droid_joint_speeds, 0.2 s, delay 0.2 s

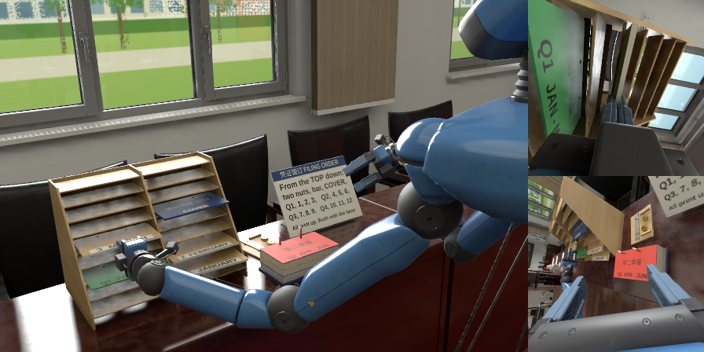R joints 4 32 121 50 -105 -150, 589 -87 1031, 49 70 -51, 25 -68 -69, 94. L joints 38 41 61 75 -42 20, 763 568 944, 100 -3 -1, 1 0 100, 5. Torso joints 501. Base. Camera -483 953 1509, 79 -53 -30, -57 -82 -3

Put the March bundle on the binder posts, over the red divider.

[0.00, 0.00, 0.00, 0.00, 0.00, 0.00, 0.00, 0.23, -0.45, 0.77, -0.16, -0.31, 0.34, 1.00, 0.000, 0.000, 0.000, 0.00]
